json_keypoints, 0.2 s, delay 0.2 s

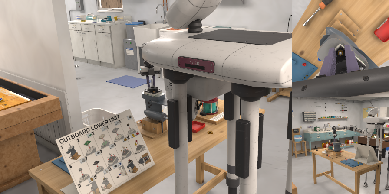R 789 -311 276, 0 0 -100, -52 -85 0, 19. Base. Camera -610 892 858, 73 -60 -33, -65 -75 -7
{"arm": {"points": [788.8, -310.8, 396.5, 799.0, -294.0, 276.5, 778.6, -327.7, 276.5]}, "base": [0.0, 0.0, 0.000]}

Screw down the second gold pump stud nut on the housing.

{"arm": {"points": [800.0, -311.2, 396.5, 810.9, -293.3, 276.5, 789.0, -329.3, 276.5]}}
